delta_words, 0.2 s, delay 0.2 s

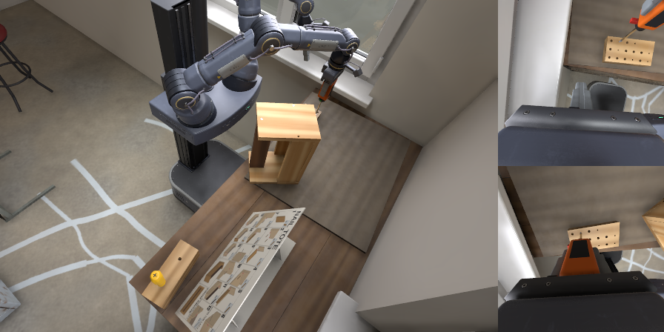R 395 764 880, 0 100 0, -61 0 -79, 42. L 334 757 1080, 28 94 -19, -54 -1 -84, 0. Base. Camera 970, 8 84 53, 100 -9 0

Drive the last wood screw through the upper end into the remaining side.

R up 1 close 10 L right 0 B500500500
